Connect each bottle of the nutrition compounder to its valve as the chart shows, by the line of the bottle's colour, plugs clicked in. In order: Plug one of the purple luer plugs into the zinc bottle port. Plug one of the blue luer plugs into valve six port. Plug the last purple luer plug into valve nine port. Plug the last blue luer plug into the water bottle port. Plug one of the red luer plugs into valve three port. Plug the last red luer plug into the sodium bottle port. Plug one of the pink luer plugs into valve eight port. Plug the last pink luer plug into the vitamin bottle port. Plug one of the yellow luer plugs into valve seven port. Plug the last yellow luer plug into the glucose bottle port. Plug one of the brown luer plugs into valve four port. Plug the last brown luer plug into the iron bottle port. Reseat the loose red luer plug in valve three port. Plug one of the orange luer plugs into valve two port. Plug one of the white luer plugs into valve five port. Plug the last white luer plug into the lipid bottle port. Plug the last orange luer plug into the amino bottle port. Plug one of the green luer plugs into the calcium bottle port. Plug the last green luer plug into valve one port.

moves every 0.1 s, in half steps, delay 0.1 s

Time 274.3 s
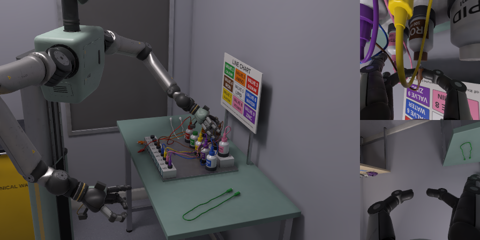C522 R463689520588547506493500600024t500478629i523599632m500520631r477602629e363589517 L557704722582551474532497595006t500513630i523425646m500489632r477425646e453622786

hold
hold
hold
L502500500496498501500
L506502499492498501500
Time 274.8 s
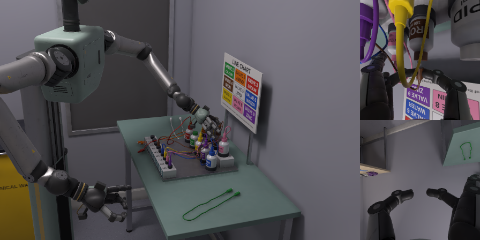C522 R463689520588546506493500600024t500478629i523599632m500520631r477602629e363589517 L558704722582551473532498595006t500513630i523424646m500489632r477423646e454622785

L502508500e507500495
L498512500
L496508501
L492506501t500488493i500499499m500519488r500499499
L490506504500500502500t500487491m500521485
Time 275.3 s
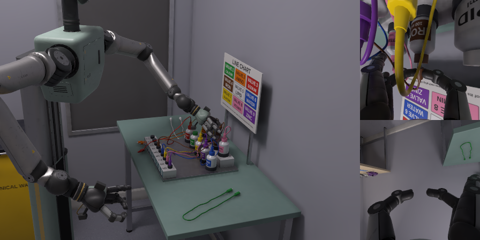C522 R463689520588546506493500600024t500478629i523599632m500520631r477602629e363589517 L558705722582550473532500595006t500513630i523424646m500489632r477423646e455622785

L489508504t500485490m500523483
L487508504t500484489m500525481
L487504504t500482487m500527478
L485504505t500481486m500528477
L485504505
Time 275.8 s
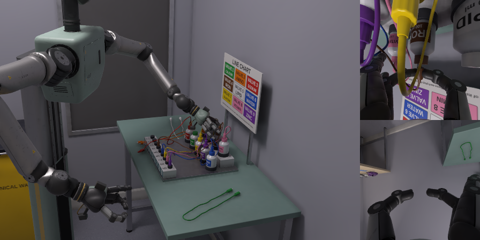C522 R463689520588546506493500600024t500478629i523599632m500520631r477602629e363589517 L557705722582551472532501595006t500513630i523423645m500489632r477422645e454622785

L485504505
hold
hold
L487506504
hold
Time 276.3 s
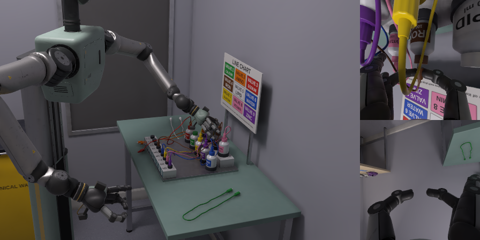C522 R463689520588546506493500600024t500478629i523599632m500520631r477602629e363588517 L557705722582550472532501595006t500513630i523423645m500489632r477422645e454622785

L485506505
hold
L485508505
L487512504
L487514504
